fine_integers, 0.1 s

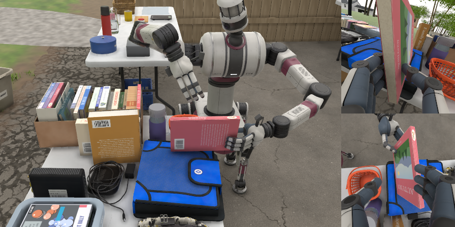R 746 -257 300, 18 46 -87, 98 -8 17, 64, tips 0 -42 145, 23 40 146, 0 40 146, -23 40 146. L 787 -125 118, 26 -96 -6, -95 -26 14, 11, tips 0 14 144, 23 -18 147, 0 -15 148, -23 -12 147. Camera 1839 -406 838, -87 5 -49, 5 100 0
74567,-25702,29975,-20555,-19734,-6875,6367,0,-4176,14483,2303,3960,14647,0,3961,14647,-2303,3961,14647,78713,-12480,11773,14951,-9865,12683,1093,0,1394,14351,2303,-1787,14672,0,-1469,14761,-2303,-1213,14722

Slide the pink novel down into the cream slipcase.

74558,-25697,29997,-20553,-19738,-6883,6435,0,-4144,14460,2303,4036,14653,0,4036,14653,-2303,4036,14653,77826,-12529,11764,14416,-11555,13651,0,0,-924,13238,2303,19,14007,0,455,13846,-2303,293,13972
